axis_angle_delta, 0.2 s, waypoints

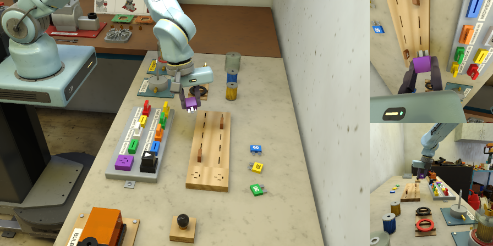R 608 -241 115, 16 -13 -98, -96 -26 -12, 26. Camera 709 -975 620, -11 79 -61, 99 14 0

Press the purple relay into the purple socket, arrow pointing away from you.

position: -2.3 -2.4 0.1; rotation: 0.98 0.14 -0.16 9.1; gripper: 0.0
